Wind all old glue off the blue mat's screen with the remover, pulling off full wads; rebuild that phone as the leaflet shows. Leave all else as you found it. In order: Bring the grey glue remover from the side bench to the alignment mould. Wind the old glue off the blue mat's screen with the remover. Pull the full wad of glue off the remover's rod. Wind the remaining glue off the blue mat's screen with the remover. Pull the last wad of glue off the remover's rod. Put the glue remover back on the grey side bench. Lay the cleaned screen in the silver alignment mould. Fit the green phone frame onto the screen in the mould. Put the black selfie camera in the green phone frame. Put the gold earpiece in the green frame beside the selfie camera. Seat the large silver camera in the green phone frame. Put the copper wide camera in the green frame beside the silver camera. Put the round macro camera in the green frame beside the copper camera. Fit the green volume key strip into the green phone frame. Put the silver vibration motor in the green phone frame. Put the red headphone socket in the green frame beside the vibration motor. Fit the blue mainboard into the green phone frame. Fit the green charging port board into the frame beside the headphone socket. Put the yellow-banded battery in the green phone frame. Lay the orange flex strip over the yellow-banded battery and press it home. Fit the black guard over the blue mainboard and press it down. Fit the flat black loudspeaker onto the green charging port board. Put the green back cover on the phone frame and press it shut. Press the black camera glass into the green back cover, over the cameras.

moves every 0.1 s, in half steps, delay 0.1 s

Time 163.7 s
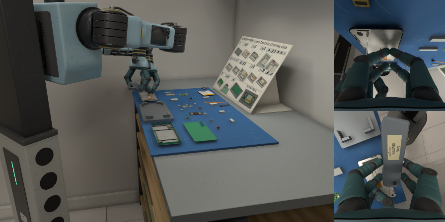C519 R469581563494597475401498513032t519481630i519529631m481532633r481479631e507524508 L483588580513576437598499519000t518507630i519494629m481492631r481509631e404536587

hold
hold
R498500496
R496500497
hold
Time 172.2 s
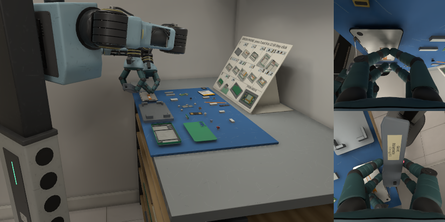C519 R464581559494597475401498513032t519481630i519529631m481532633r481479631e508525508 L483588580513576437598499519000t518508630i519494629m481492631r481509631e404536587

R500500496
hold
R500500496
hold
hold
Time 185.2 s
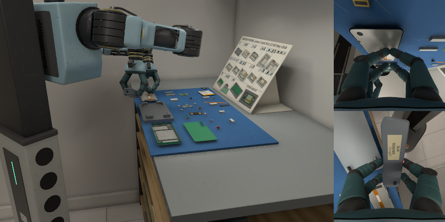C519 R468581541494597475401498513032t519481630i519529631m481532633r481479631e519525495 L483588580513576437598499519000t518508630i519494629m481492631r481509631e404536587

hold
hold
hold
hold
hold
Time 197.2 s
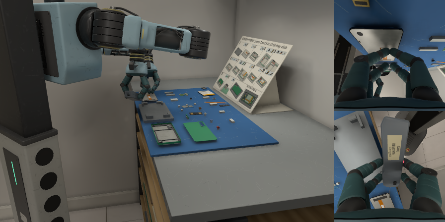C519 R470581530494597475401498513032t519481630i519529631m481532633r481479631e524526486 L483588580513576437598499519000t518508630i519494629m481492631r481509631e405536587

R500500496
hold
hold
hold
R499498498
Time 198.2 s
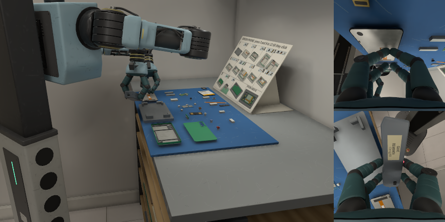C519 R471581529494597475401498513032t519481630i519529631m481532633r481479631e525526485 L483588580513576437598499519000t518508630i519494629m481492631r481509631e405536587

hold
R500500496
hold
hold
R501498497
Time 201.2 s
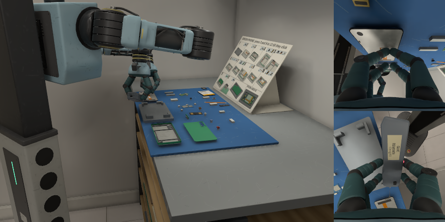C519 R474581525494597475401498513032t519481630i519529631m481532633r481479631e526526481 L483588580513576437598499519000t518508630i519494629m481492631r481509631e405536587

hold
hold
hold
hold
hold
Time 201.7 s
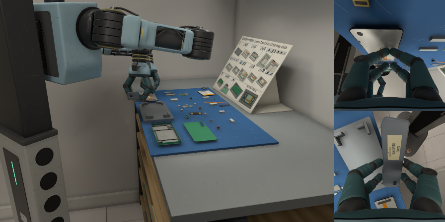C519 R474581525494597475401498513032t519481630i519529631m481532633r481479631e526526481 L483588580513576437598499519000t518508630i519494629m481492631r481509631e405536587

hold
hold
hold
hold
hold
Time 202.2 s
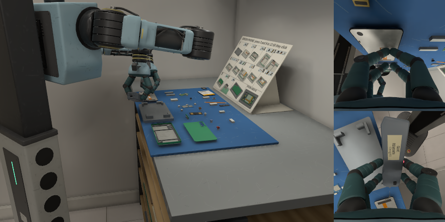C519 R474581525494597475401498513032t519481630i519529631m481532633r481479631e526526481 L483588580513576437598499519000t518508630i519494629m481492631r481509631e405536587

R500498500
hold
R503500501
Re501492502
hold
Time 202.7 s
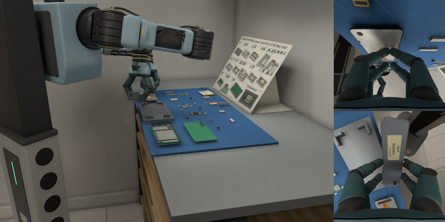C519 R474581526494597475401498513032t519481630i519529631m481532633r481479631e526525481 L483588580513576437598499519000t518508630i519494629m481492631r481509631e405536587

R502498499
R502498499
hold
R502500499
R502500499
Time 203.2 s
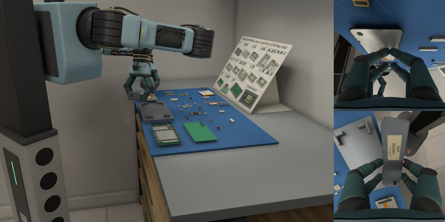C519 R474581526494597475401498513032t519481630i519529631m481532633r481479631e527524481 L483588580513576437598499519000t518508630i519494629m481492631r481509631e405536587

hold
R502500499
hold
R503498501
hold
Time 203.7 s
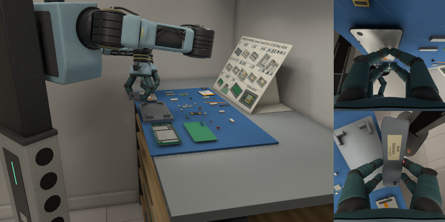C519 R475581526494597475401498513032t519481630i519529631m481532633r481479631e527524481 L483588580513576437598499519000t518508630i519494629m481492631r481509631e405536587

hold
R502500499
hold
R502500499
hold
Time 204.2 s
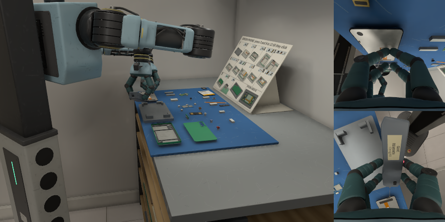C519 R475581526494597475401498513032t519481630i519529631m481532633r481479631e527524481 L483588580513576437598499519000t518508630i519494629m481492631r481509631e405536587

R502498499
hold
R502498499
R502500499
hold
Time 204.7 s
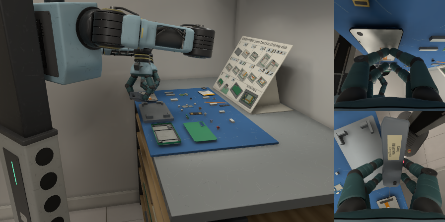C519 R476581526494597475401498513032t519481630i519529631m481532633r481479631e527524481 L483588580513576437598499519000t518508630i519494629m481492631r481509631e405536587

R503500501
hold
hold
hold
R502500499
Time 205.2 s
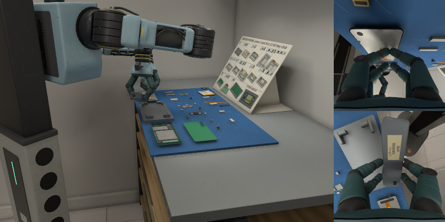C519 R476581526494597475401498513032t519481630i519529631m481532633r481479631e527524480 L483588580513576437598499519000t518508630i519494629m481492631r481509631e405536587

hold
hold
R502498499
hold
R502498499
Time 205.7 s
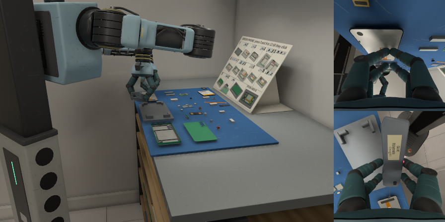C519 R477581526494597475401498513032t519481630i519529631m481532633r481479631e527524480 L483588580513576437598499519000t518508630i519494629m481492631r481509631e405536587

hold
R503500501
hold
hold
hold
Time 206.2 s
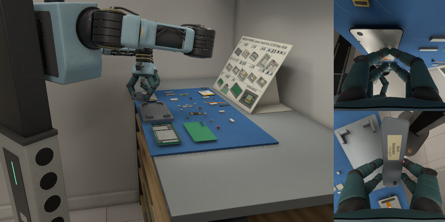C519 R477581526494597475401498513032t519481630i519529631m481532633r481479631e527524480 L483588580513576437598499519000t518508630i519494629m481492631r481509631e405536587

R502498499
hold
hold
R502498499
R501494502
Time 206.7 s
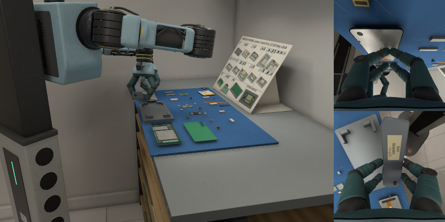C519 R477581526494597475401498513032t519481630i519529631m481532633r481479631e527524480 L483588580513576437598499519000t518508630i519494629m481492631r481509631e405536587

R504488503
R511478504
R520470506
R527468505
R527470505
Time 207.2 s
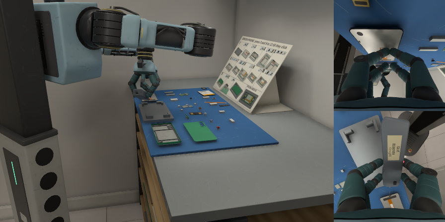C519 R479578527494597475401498513032t519481630i519529631m481532633r481479631e528523479 L483588580513576437598499519000t518508630i519494629m481492631r481509631e405536587

R520478504
hold
hold
hold
hold
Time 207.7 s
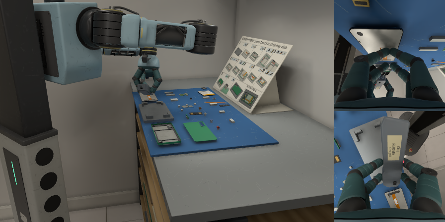C519 R483574528494597475401497513032t519481630i519529631m481532633r481479631e529521478 L483588580513576437598499519000t518508630i519494629m481492631r481509631e405536587

hold
hold
hold
hold
hold
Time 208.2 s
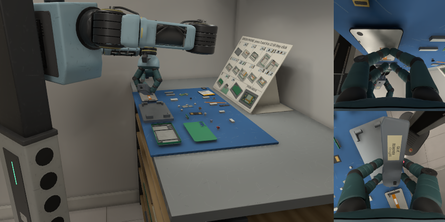C519 R483574528494597475401498513032t519481630i519529631m481532633r481479631e528521478 L483588580513576437598499519000t518508630i519494629m481492631r481509631e405536587

hold
hold
hold
hold
hold
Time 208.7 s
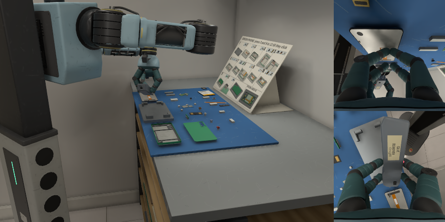C519 R483574528494597475401498513032t519481630i519529631m481532633r481479631e528521478 L483588580513576437598499519000t518508630i519494629m481492631r481509631e405536587

hold
hold
hold
hold
hold
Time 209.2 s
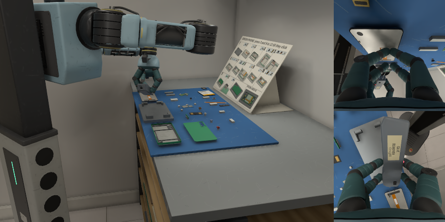C519 R483574528494597475401498513032t519481630i519529631m481532633r481479631e528521478 L483588580513576437598499519000t518508630i519494629m481492631r481509631e405536587

hold
hold
hold
hold
hold
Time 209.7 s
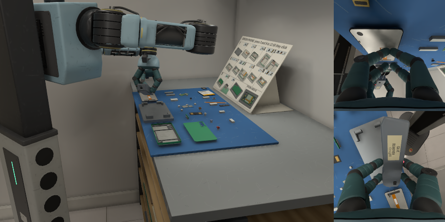C519 R483574528494597475401498513032t519481630i519529631m481532633r481479631e528521478 L483588580513576437598499519000t518508630i519494629m481492631r481509631e405536587

hold
hold
hold
hold
hold
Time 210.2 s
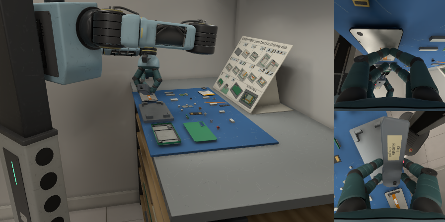C519 R483574528494597475401498513032t519481630i519529631m481532633r481479631e528521478 L483588580513576437598499519000t518508630i519494629m481492631r481509631e405536587

hold
hold
hold
hold
hold
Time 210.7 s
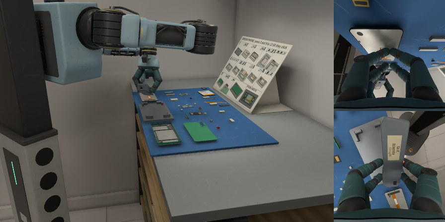C519 R483574528494597475401498513032t519481630i519529631m481532633r481479631e528521478 L483588580513576437598499519000t518508630i519494629m481492631r481509631e405536587

hold
hold
hold
hold
hold
